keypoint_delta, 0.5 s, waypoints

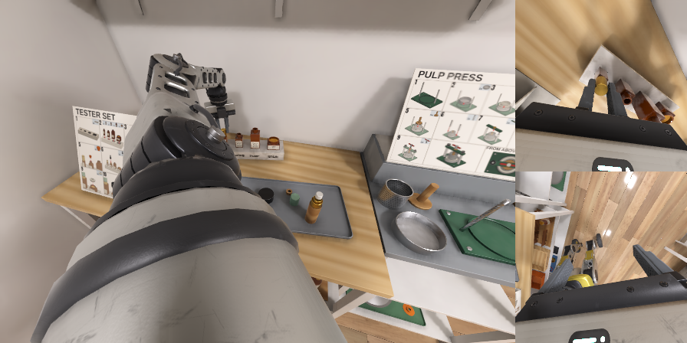R 338 152 -246, 0 100 0, 37 0 -93, 110. L -148 399 682, 1 100 -1, 94 0 34, 22. Base. Head 68 43. Camera 514, 0 69 73, 100 0 0

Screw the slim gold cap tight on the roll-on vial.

R500500500 L501500500477500487516500513 B500500500 E500500
